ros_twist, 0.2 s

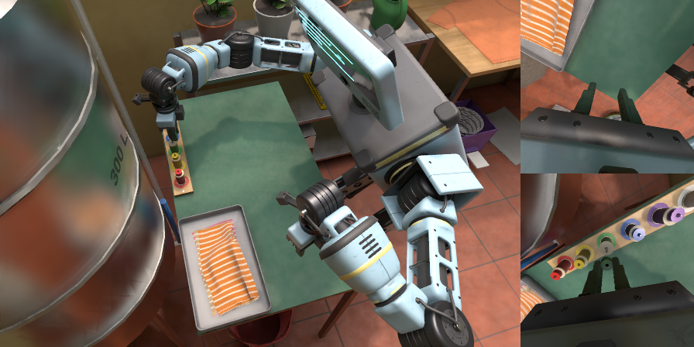R 644 -217 106, -1 0 -100, -24 -97 1, 19. L 380 272 164, 0 0 -100, -93 -36 0, 40. Base. Camera 588 579 983, -15 -54 -82, -96 27 0

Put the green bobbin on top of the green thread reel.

right_twist: {linear: {x: 0.051, y: -0.024, z: -0.011}, angular: {x: 0.00, y: 0.00, z: 0.00}}
right_gripper: {position: 0.017}
left_twist: {linear: {x: 0.000, y: 0.000, z: 0.000}, angular: {x: 0.00, y: 0.00, z: 0.00}}
left_gripper: {position: 0.040}
cmd_vel: {linear: {x: 0.000, y: 0.000}, angular: {z: 0.00}}
